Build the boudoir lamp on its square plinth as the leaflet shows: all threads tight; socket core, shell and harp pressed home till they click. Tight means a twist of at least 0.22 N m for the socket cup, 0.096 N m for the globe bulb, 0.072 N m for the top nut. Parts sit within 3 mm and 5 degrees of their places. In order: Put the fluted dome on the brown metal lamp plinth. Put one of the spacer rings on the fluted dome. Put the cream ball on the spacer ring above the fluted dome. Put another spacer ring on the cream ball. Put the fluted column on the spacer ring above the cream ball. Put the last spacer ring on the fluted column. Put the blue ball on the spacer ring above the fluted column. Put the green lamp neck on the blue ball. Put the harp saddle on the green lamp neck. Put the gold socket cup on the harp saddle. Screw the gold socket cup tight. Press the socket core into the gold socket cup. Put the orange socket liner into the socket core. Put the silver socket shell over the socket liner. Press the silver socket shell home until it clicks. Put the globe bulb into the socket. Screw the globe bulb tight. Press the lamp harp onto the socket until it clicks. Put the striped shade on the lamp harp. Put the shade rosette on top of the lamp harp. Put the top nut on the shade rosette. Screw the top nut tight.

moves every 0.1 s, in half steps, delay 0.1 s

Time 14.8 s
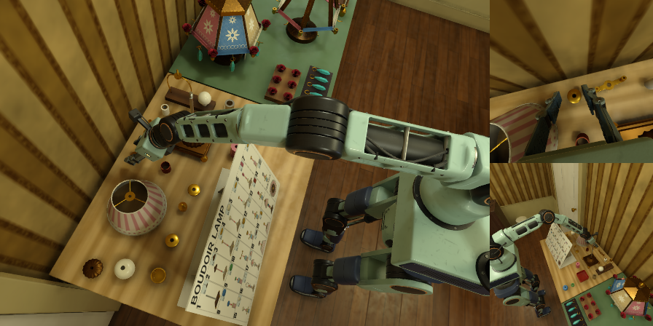C564 R443718360446582518531500595051e542605316

hold
hold
hold
R496518505
R494534506e497538502
R496538505e496540497
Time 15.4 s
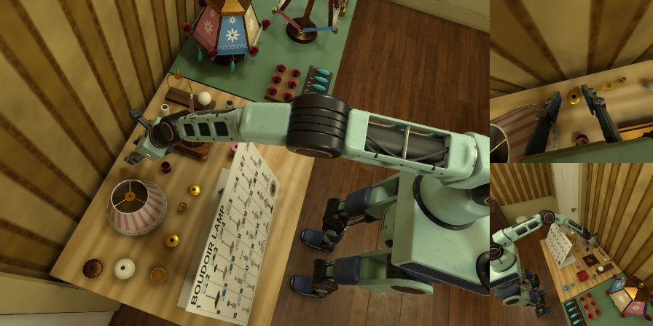C564 R442720361446582518532500595051e542609317

R497528499
R500516500
hold
hold
R500500500500500500481
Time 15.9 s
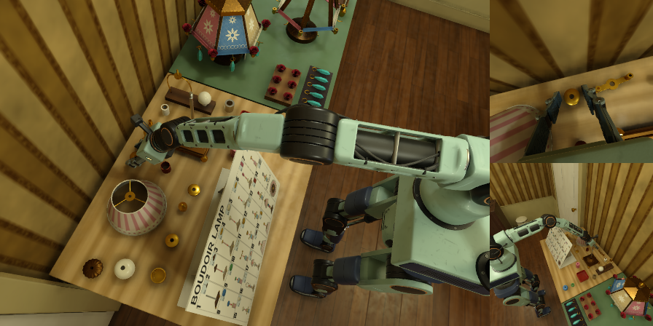C564 R442725361446582518531500595051e541613317

hold
R500500500
hold
hold
hold
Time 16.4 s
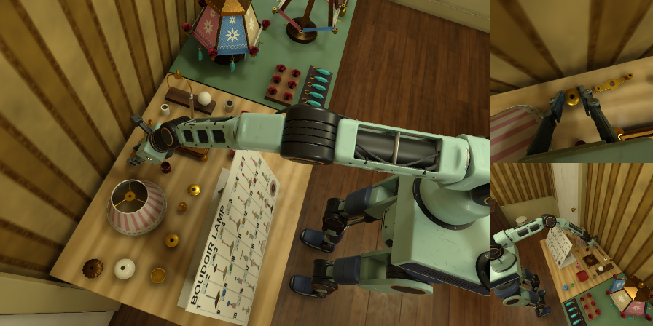C564 R442725361446582518531500595037e541613317

R500500500500500500495
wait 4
R500480500
R503458501
R514432504500498500500
R522414506500494500500
R533402509499492498500
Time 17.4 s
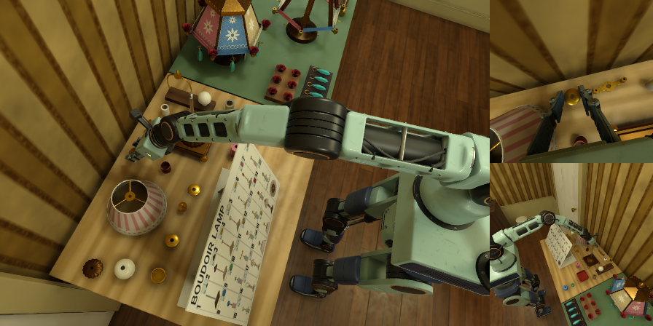C564 R443717362445582518531500595037e542604317

R541400511499492498500
R543400515499492498500
R546402516499492498500
R546404516499490498500
R549404518500490500500e552418510
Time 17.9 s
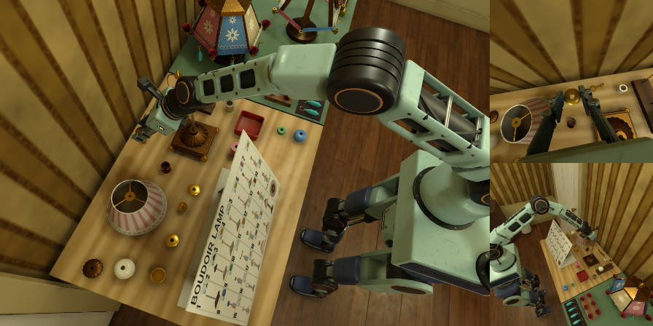C564 R453690365444582514524499597037e552576323

R551406522498490501500
R554406522499490498500
R561412527499490498500
R566424527499490498500
R573444537499488498500
